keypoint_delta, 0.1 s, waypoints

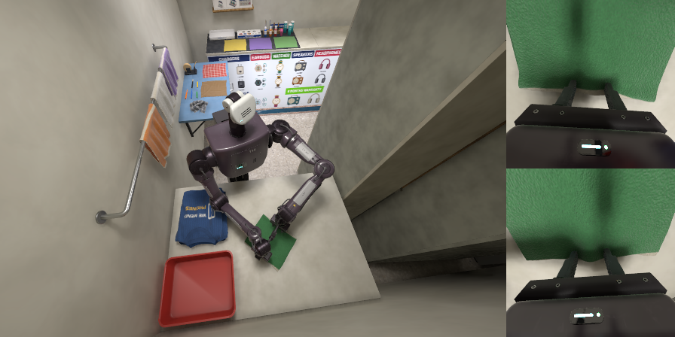R 25 1194 131, -3 100 -4, 81 0 -59, 50. L 137 1194 285, -3 100 -5, -80 0 60, 54. Base. Camera 1212, -1 85 52, 100 2 0

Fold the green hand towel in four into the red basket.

R499504500505500497498500502 L500504501506499495494499504 B500500500
